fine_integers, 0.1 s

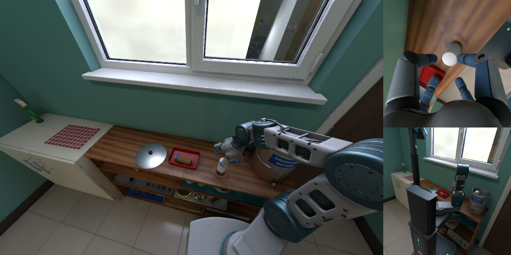R 448 38 180, 22 14 -97, -90 42 -14, 65, tips 0 -42 158, 43 0 158, 0 42 158, -42 0 157. Base. Camera 22 172 768, 73 8 -67, 11 -99 0
44778,3759,18034,-15689,24108,24,6525,0,-4216,15756,4272,0,15780,0,4209,15759,-4227,0,15744,0,0,0

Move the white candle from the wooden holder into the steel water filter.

44594,2964,17823,-15641,24324,-160,6585,0,-4226,15756,4258,0,15786,0,4206,15774,-4216,0,15787,16,0,1
